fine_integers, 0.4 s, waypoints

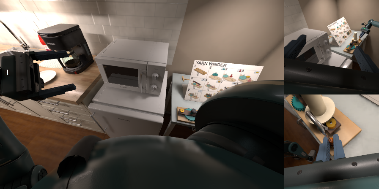R 78 -613 888, 68 26 -69, 32 -95 -4, 10. L 413 52 1259, -2 -100 -7, -92 4 -38, 110. Base. Head -28 49. Camera 99 -35 1420, 59 -31 -75, -46 -89 0
7833,-61305,88793,-27114,-4284,-11572,996,41301,5164,125926,10228,-15555,14328,11000,0,0,0,-4804,8489

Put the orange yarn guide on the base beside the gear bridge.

7930,-61330,88708,-27375,-4123,-11408,33,41300,5105,125976,10231,-15564,14330,11000,-6,-2,-1,-4803,8486
